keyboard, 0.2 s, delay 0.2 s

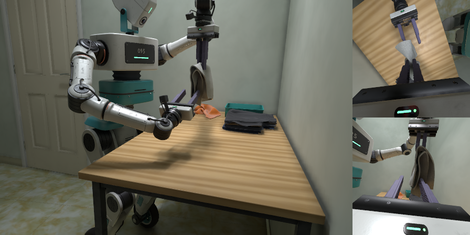R 63 118 996, 41 -39 83, 90 0 -45, 54. L 109 8 1034, 0 100 0, -80 0 59, 11. Base. Camera 1120, 0 22 98, 100 -2 0

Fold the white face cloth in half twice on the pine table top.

R> d2 s1 x10 L> x4
